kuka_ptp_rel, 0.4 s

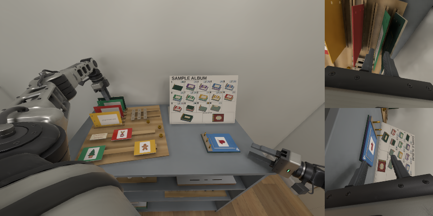R joints 73 25 -124 41 26 67 132, 567 -100 66, 12 97 -21, -17 23 96, 56. L joints 71 75 -65 32 92 -89 -88, 362 694 137, 12 -12 -99, 69 72 0, 23. Torso joints 468. Base. Camera 109 53 505, 63 49 -60, 62 -79 0

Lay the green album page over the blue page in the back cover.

L: PTP_REL {A1 -3.92, A2 -1.10, A3 0.42, A4 -1.12, A5 2.15, A6 2.93, A7 -0.73}
